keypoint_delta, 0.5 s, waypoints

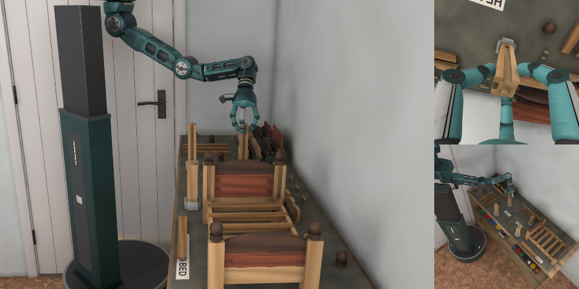R 110 406 1504, 0 100 0, 19 0 98, 34, tips 0 -25 152, 22 13 152, -21 12 152. Base. Camera 580, 1 30 95, 100 -2 0

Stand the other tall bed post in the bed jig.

R500501500498500487503500513t500492500i507504500m493504500 B500500500
